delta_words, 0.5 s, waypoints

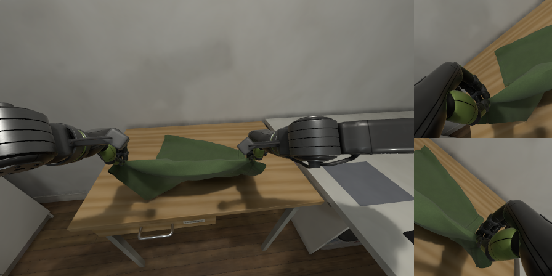R 139 323 316, -2 99 15, -13 -15 98, 0, tips 16 48 121, 19 58 126, 4 53 124, -13 51 122, -28 52 109. L -226 282 265, -2 99 15, 10 15 -98, 0, tips 16 -45 121, 20 -59 125, 4 -54 124, -13 -52 122, -27 -53 110. Base. Head -6 38. Camera 1325, 0 61 79, 100 0 0

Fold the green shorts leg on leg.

R right 4 down 7 near 30 tipnear 8 cw 1 tipright 1t503521489i500481492m501495498r500500500l500500500 L right 4 down 2 near 36 tipnear 9 cw 3t503479489i500517493m501506498r500500500l500500500 B500500500
